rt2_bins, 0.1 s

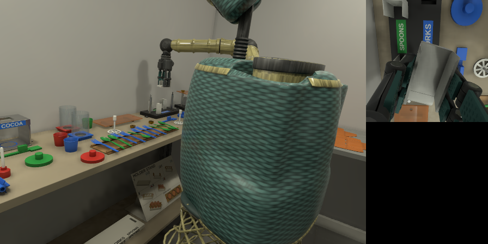R 810 -256 215, -1 0 -100, -100 -4 1, 39. Base. Camera -468 664 404, 73 -63 -26, -63 -77 10

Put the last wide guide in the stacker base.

0 130 121 107 128 128 128 189 128 128 128
